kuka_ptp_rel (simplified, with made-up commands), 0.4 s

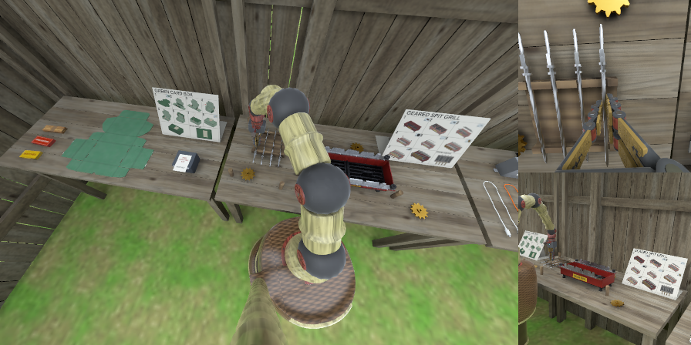R joints -5 35 38 62 0 45 26, 710 65 46, 0 0 -100, 36 93 0, 7. Torso joints 269. Base. Camera 45 181 922, 46 -9 -88, -18 -98 0

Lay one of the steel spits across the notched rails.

PTP_REL {A1 3.60, A2 -7.94, A3 2.22, A4 6.93, A5 0.05, A6 -1.21, A7 -3.64}
GRIP(0.1)
